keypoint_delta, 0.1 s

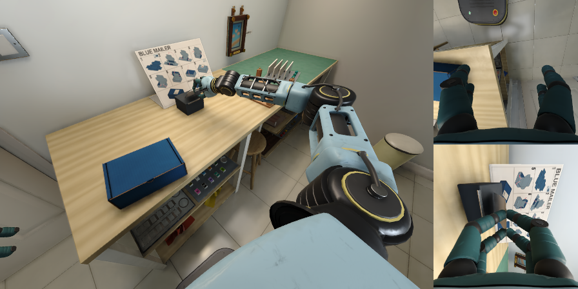R -89 322 667, -63 40 66, -28 -92 29, 0, tips 18 -5 130, 19 6 131, -19 6 130, -19 -5 130. L -431 315 11, 8 99 6, -80 10 -59, 112, tips 19 66 131, 19 -66 131, -19 -66 131, -19 66 131. Base. Head -36 47. Camera 1275, 0 73 68, 100 0 0

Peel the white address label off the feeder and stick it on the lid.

R489462467507519492505520495t500507497i500485493m500486493r500513493 L500500500t500500501i500500500m500500500r500501500 B500500500
